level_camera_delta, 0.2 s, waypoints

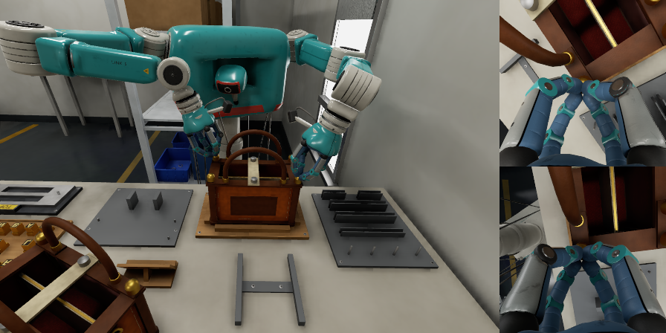R -91 303 557, 36 93 -1, -75 28 -60, 3, tips 0 -8 122, 8 0 121, 0 8 121, -11 0 122. L 131 303 460, -36 93 -1, -15 -5 99, 3, tips 0 7 120, 9 0 121, 0 -10 122, -9 0 121. Base. Camera 1306, 1 53 85, 100 -3 0

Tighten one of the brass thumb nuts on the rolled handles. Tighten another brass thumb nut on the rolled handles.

R499496501497487500499t500497500i502500500m500501500r501500499 L501496500505488500501t500504502i501500500m500500499r500500500 B499500500
